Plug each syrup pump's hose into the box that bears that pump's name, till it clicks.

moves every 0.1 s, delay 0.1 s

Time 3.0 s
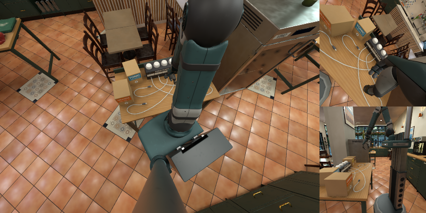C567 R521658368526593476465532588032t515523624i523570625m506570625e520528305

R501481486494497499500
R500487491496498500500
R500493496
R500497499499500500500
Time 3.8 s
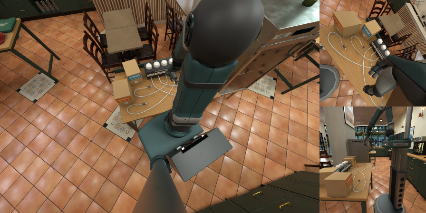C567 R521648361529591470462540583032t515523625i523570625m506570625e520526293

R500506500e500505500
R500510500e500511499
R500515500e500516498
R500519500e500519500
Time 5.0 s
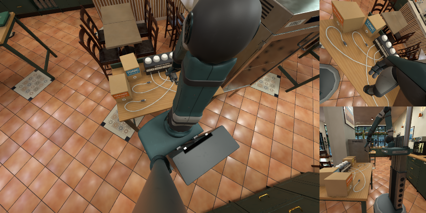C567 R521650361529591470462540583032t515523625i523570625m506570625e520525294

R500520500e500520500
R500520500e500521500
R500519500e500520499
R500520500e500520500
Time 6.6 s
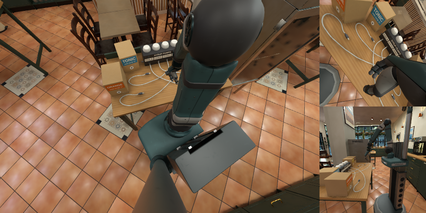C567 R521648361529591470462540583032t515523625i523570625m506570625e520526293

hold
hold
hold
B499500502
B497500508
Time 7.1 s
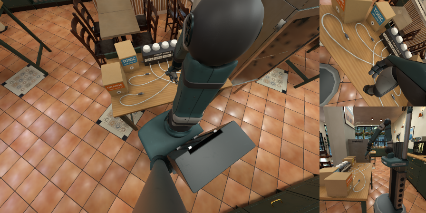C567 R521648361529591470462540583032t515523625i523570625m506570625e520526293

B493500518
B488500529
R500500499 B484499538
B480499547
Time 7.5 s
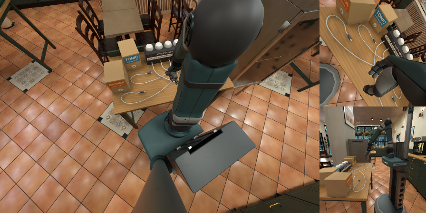C567 R522649361529591470462540583032t515523625i523570625m506570625e520526292

B477499554
B474499561
R500500499 B472498567
R499500500 B470498573
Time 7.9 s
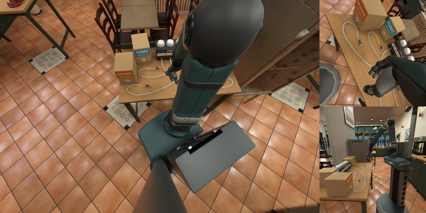C567 R521649361529591470462540583032t515523625i523570625m506570625e520526293

B468498575
B467498577
B466497580
B466497581
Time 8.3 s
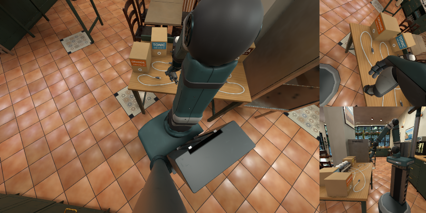C567 R521649361529591470462540583032t515523625i523570625m506570625e520526293

B467497578
B468497575
B470498571
B472498566
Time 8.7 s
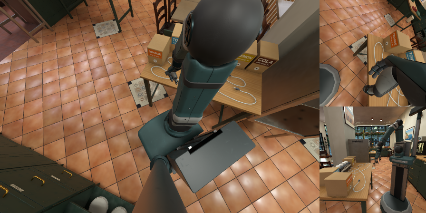C567 R521649361529591470462540583032t515523625i523570625m506570625e520526293

B474498561
B477498555
B480499545
B484499537
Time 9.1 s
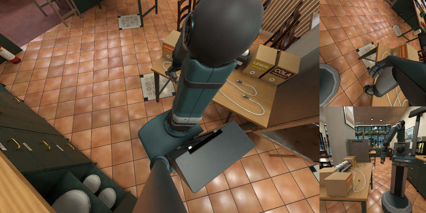C567 R521648361529591470462540583032t515523625i523570625m506570625e520526293

B488499529
R500500500 B492499520
B496499510
R501500501 B502499503
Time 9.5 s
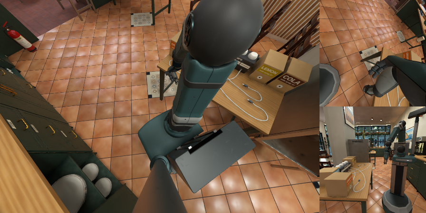C567 R521648361529591470462540583032t515523625i523570625m506570625e520526293

B510499501
R500501501 B520499501
R499501501 B529500503
B537500505
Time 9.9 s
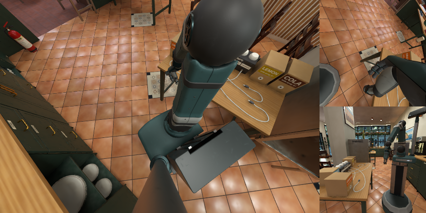C567 R521648361529591470462540583032t515523625i523570625m506570625e520526293

B544500504
B550500502
B556500502
B562500502
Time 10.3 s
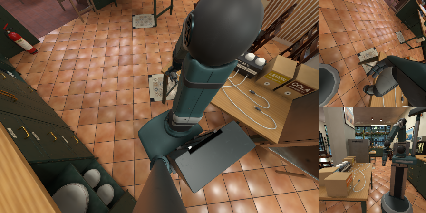C567 R521649361529591470462540583032t515523625i523570625m506570625e520526293

B566500501
B568500501
B570500501
B570501501
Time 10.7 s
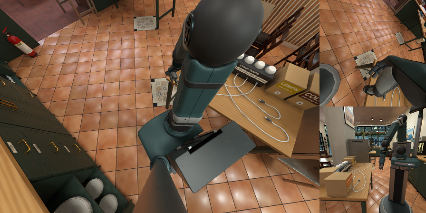C567 R521649361529591470462540583032t515523625i523570625m506570625e520526293

B568501501
B566501499
B563500498
B558500498
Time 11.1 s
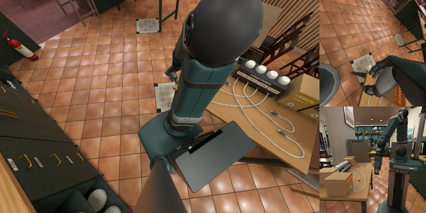C567 R521649361529591470462540583032t515523625i523570625m506570625e520526293

B553500499
B546500500
B539500499
B530500499
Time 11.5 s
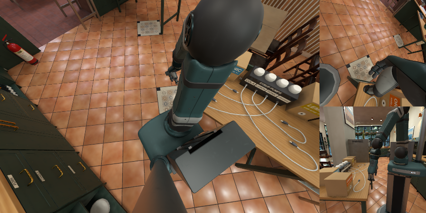C567 R521649361529591470462540583032t515523625i523570625m506570625e519526295

B522500500
B513500500
hold
hold
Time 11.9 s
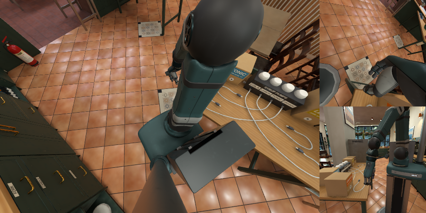C567 R522649361529591470462540583032t515523625i523570625m506570625e520526293

hold
hold
hold
hold
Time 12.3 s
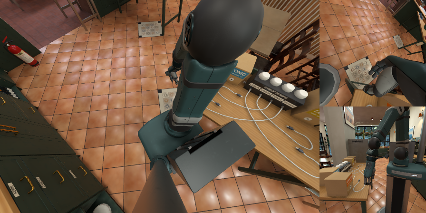C567 R521649361529591470462540583032t515523625i523570625m506570625e520526293

hold
B500500497
B500500490
B500500479
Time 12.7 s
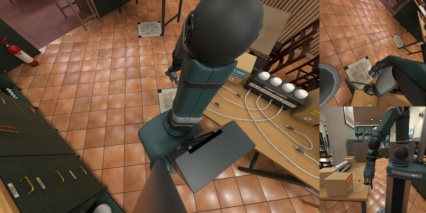C567 R521649361529591470462540583032t515523625i523570625m506570625e520526293

B501500468
B501500458
B501500450
R501500500 B500500443
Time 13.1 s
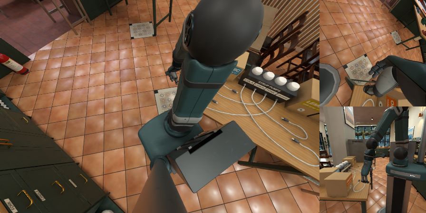C567 R521649361529591470462540583032t515523625i523570625m506570625e520526293

B500500436
B501500430
B501500425
B501500423
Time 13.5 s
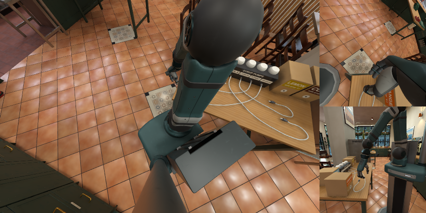C567 R522649361529591470462540583032t515523625i523570625m506570625e520526293

B501500421
B501500420
B501500421
R501500500 B501500423
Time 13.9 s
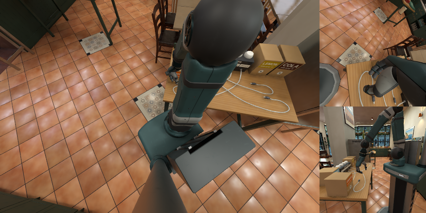C567 R522649361529591470462540583032t515523625i523570625m506570625e520526293

B501500426
B501500431
R500500500 B501500437
B500500444
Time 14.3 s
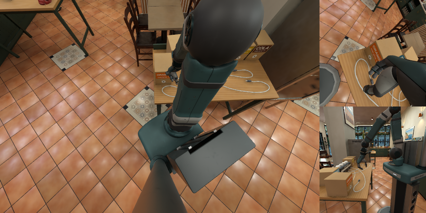C567 R522649361529591470462540583032t515523625i523570625m506570625e520526293

B500500451
B501500460
B501500470
R499500500 B500500480
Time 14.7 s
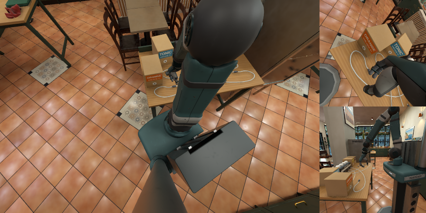C567 R522649361529591470462540583032t515523625i523570625m506570625e520526293

B500500490
hold
hold
hold
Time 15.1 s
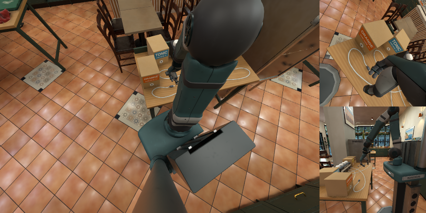C567 R521649361529591470462540583032t515523625i523570625m506570625e520526293

R500500500
hold
hold
R500507506502500500500
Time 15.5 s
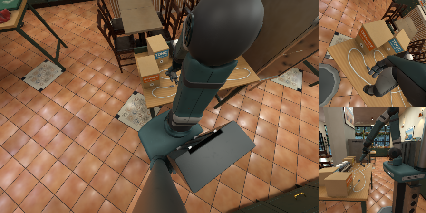C567 R521649361529591470462540583032t515523625i523570625m506570625e520526293

R500514513505500500500
R500521519507500500500
R500526522509501500500
R500531525511501500500
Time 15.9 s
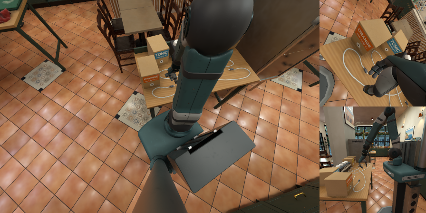C567 R521654366529592475462535586032t515523625i523570625m506570625e520527300

R500534527513501500500
R500537527514500500500
R500538524515500500500
R500537520515501500500
